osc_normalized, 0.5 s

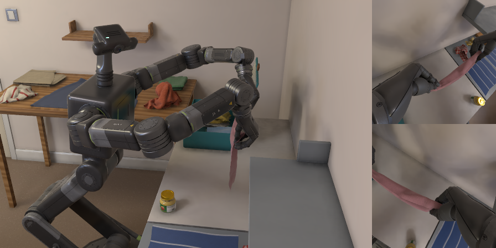R 549 -101 287, -47 19 -86, 88 17 -44, 0, tips 14 45 124, 23 50 126, 4 49 125, -13 47 122, -28 49 110. L 536 118 314, -43 -53 -73, -90 20 38, 0, tips 11 -50 123, 22 -51 126, 3 -55 129, -12 -47 122, -27 -49 109. Base. Camera 644 -1337 951, -20 88 -44, 98 22 0

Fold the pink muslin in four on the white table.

[0.288, 0.021, -0.036, 0.018, -0.283, -0.062, 0.99, 0.000, 0.000, 0.000, 0.000, 0.000, 0.000, 0.000, 0.000, 0.000, 0.000, 0.000, 0.000, 0.000, 0.000, 0.000, 0.289, 0.023, -0.032, 0.012, -0.244, 0.172, 1.00, 0.000, 0.000, 0.000, 0.000, 0.000, 0.000, 0.000, 0.000, 0.000, 0.000, 0.000, 0.000, 0.000, 0.000, 0.000, 0.000, 0.000, 0.000]
